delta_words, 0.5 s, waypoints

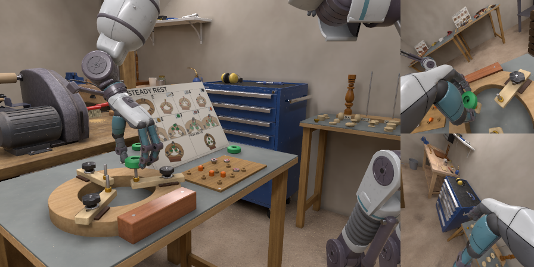R 532 -200 1516, 0 100 0, -5 0 100, 119, tips 21 -14 152, 30 130 154, 6 130 155. L -169 257 772, 0 100 0, -90 -1 44, 46, tips 22 -24 153, 34 -89 154, 9 -90 154. Base. Camera 373, 0 24 97, 100 0 0

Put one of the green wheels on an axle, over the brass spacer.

R down 1 tipaway 0m500500500 L down 4 tipaway 0 close 14t501482497i499510498m501508498 B500500500
